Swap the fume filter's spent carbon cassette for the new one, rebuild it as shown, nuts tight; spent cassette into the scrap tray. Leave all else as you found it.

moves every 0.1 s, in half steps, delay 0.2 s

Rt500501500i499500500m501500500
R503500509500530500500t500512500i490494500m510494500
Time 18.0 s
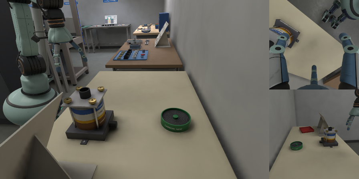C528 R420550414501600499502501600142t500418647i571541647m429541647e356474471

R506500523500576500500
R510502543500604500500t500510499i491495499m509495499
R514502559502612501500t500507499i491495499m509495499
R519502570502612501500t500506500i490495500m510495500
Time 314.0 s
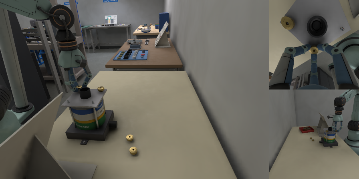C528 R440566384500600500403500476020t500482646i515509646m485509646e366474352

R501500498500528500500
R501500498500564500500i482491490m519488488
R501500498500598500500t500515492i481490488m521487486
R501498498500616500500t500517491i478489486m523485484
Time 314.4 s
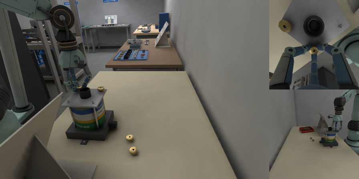C528 R440567384500600500400500501019t500482646i516508645m485509646e366474352

R500498500498618499500t500519490i476487484m526484482
R500500500498620499500t500520489i475486483m527483480
R501500498500616500500
R499498497500618500500
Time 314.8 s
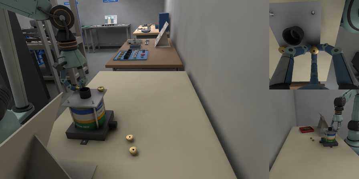C528 R440567384501600500436500577019t500482645i515508645m485509646e366474352

R499498497499618502500
R498500499499618502500
R498500499498618499500
R498498499498618499500
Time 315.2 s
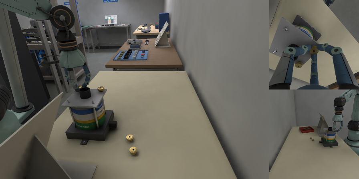C528 R440567384500600500518500598019t500482645i515508645m485509646e366474352

R498498499500618500500
R498500499500620500500
R498498499500618500500
R498498499500616500500
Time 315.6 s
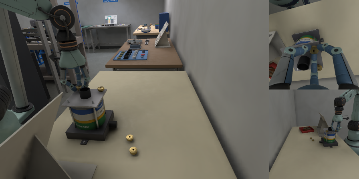C528 R440567384500600500588500547019t500483645i515508645m486509646e366474352

R498500499500616500500
R500500500500616500500i473488483m525481481
R500498500500618500500
R500498500500618500500
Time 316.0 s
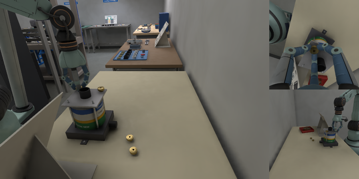C528 R440567384500600500593500463019t500482645i516508645m486509646e366474352

R498498499500616500500
R498500499500616500500
R500500500500618500500
R500498500498620499500
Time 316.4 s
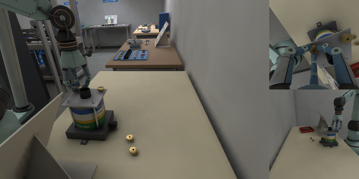C528 R440567384500600500531500405019t500482645i515509645m485508646e366474352

R500498500498616499500i475486483m526484481
R500500500500616500500
R500500500500610500500
R500500500500570500500t500518490i477489485m523484483
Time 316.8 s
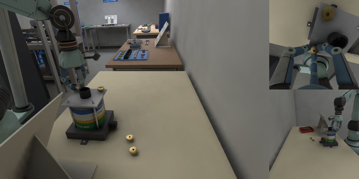C528 R440567384500600500446500416019t500482645i515508645m485509646e366474352

R500498500500526500500t500519490i476488484m525483482
Rt500518490i477488485m524484483
Rt500514494i482491490m519487488
hold
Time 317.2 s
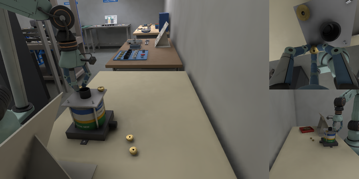C528 R440567384500600500423500436019t500482645i515509645m485508646e366474352

Rt500514493
Rm519488488
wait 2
R500492500t500507497i491495496m510493495
R499486502500492500500t500499500i499500500m500499500
R499484502500450500500t500498500i502501500m498501500
R500484500502404501500t500497500i502501499m497502499
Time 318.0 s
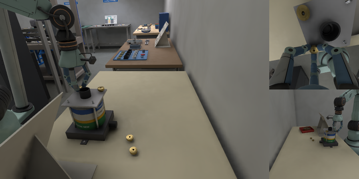C528 R440566384500600500424500435021t500481646i516509646m484508647e366474352

R500492500502386501500
R500498500500380500500i502501500m497502500
R500502500500380500500t500499500m498502500
R500502500502380501500i502501501
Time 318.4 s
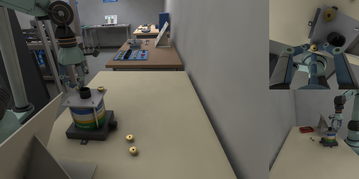C528 R440564384500600500493500400027t500478646i518510646m481510646e365474351

R500500500502382501500
R500500500500380500500t500499501
R500500500500380500500
R500500500500378500500t500499500
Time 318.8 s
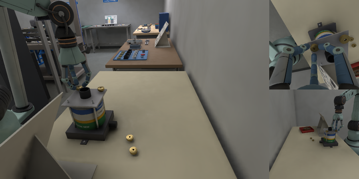C528 R440564384500600500573500432030t500477646i519511646m480511646e365474351

R500500500502380501500
R500500500502382501500
R500500500500380500500
R500502500500378500500
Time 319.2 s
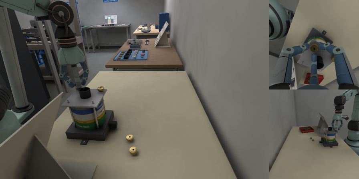C528 R440564384500600500599500514030t500476646i519511646m480511646e365474351

R500508500500380500500
R500512500500380500500
R500510500500380500500
R500504500502378501500
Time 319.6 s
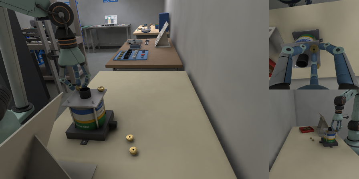C528 R440565384501600500550500586030t500476646i519511646m480511646e365474351

R500500500502380501500
R500500500500380500500
R500500500500378500500
R500500500500380500500
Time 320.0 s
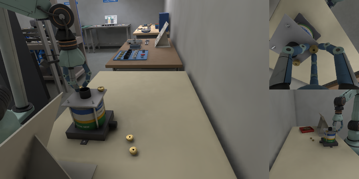C528 R440566385500600500463500593030t500476646i519511646m480511646e366474352

R500500500500380500500
R500500500500382500500
R500500500500382500500
R500500500500388500500t500505500i496498500m503498500
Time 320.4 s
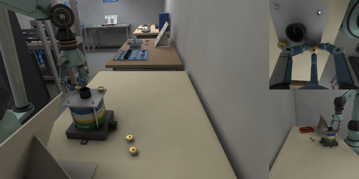C528 R440566385500600500405500530030t500476646i519511646m480511646e366474352

R501502498502428501500
R501504498i496498500m503498500
Ri499499500m504498500
Rt500503499i495497498m504498499
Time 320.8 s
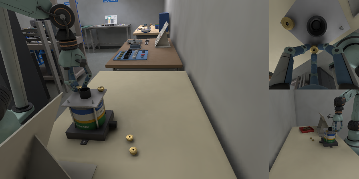C528 R440566384499600500403500476024t500480647i517510647m482510646e366474352

Rt500511495i486491492m513493493
Rt500517492i479487487m519489488
hold
R500500500i481488488
hold
R500502500
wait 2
R500500500500510500500t500518490i477486485m522488486
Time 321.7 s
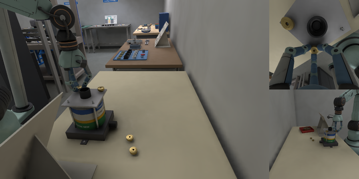C528 R440566384500600500403500477019t500482646i515509646m484508645e366474352

R500500500500528500500t500515493i481488489m518490490
R500502500498564499500
R500502500498600499500
R500500500500616500500t500516492i479488487m519489488
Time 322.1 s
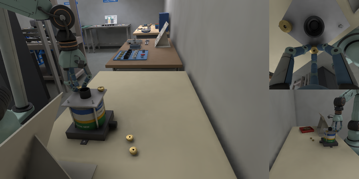C528 R440566384500600500400500500019t500483646i515508646m485509645e366474352

R500500500500616500500t500518490i476487485m521487486
R500502500500618500500t500520489i474486483m524485484
R500502500498616499500t500521488i473485481m525485483
R500500500498618499500
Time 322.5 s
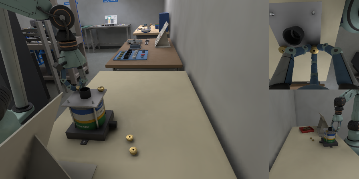C528 R440566384500600500436500577019t500483646i515508646m485509645e366474352

R500500500500618500500m524484483
R500500500500618500500
R500500500500616500500
R500500500500618500500
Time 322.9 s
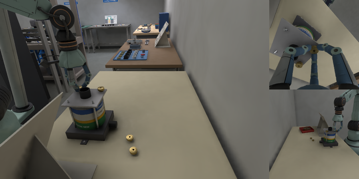C528 R440566384500600500519500598019t500483645i515509646m485509645e366474352

R500500500500620500500
R500500500500618500500
R500500500500616500500
R501500498498618499500
